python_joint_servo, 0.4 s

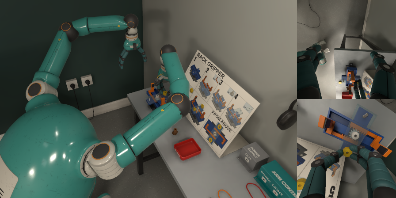R joints 135 43 -78 69 103 -97 -41, 605 -44 88, 0 1 -100, -14 99 1, 14, tips 0 -16 145, 12 15 146, -12 15 146. L joints 152 63 -104 75 -61 93 22, 599 196 152, 0 0 -100, 95 -32 0, 123, tips 0 71 146, 12 -70 146, -12 -70 146. Torso joints 270. Base. Camera -137 -699 946, 51 53 -68, 72 -69 0
right.servo_j([2.353, 0.743, -1.365, 1.197, 1.790, -1.699, -0.723])
right.gripper.move(0.014)
right.move_thumb(0.000, -0.016, 0.145)
right.move_index(0.012, 0.015, 0.146)
right.move_middle(-0.012, 0.015, 0.146)
left.servo_j([2.660, 1.094, -1.810, 1.312, -1.065, 1.626, 0.375])
left.gripper.move(0.123)
left.move_thumb(0.000, 0.071, 0.146)
left.move_index(0.012, -0.070, 0.146)
left.move_middle(-0.012, -0.070, 0.146)
torso.move(0.270)
base.move(0.000, 0.000, 0.000)

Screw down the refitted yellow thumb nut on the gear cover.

right.servo_j([2.387, 0.752, -1.424, 1.208, 1.835, -1.669, 0.169])
right.gripper.move(0.000)
right.move_thumb(0.000, 0.000, 0.138)
right.move_index(0.012, 0.005, 0.142)
right.move_middle(-0.012, 0.004, 0.142)
left.servo_j([2.663, 1.094, -1.809, 1.312, -1.065, 1.628, 0.376])
torso.move(0.269)
